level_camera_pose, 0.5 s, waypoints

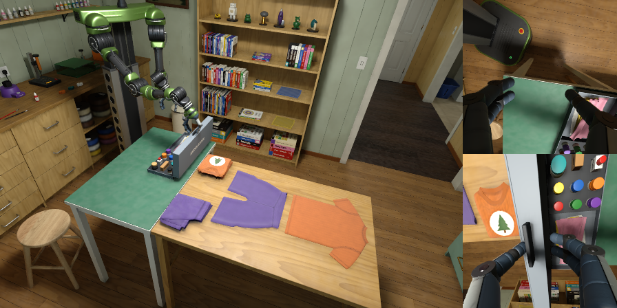R -182 879 1446, 9 100 -4, -93 10 34, 35, tips 0 -27 145, 12 25 147, -12 25 147. L -402 933 1828, 0 100 0, 96 0 -26, 80, tips 0 49 145, 12 -48 147, -12 -48 147. Base. Camera 1895, 3 58 81, 100 -6 0
R455720611509600496407510534035t500500500i500500500m500500500 L400733707500600500596500474080t500500500i500500500m500500500 B500500500

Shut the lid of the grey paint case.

R451719613509599496407510534032t500504500 L400733707500600500596500474081 B500499500
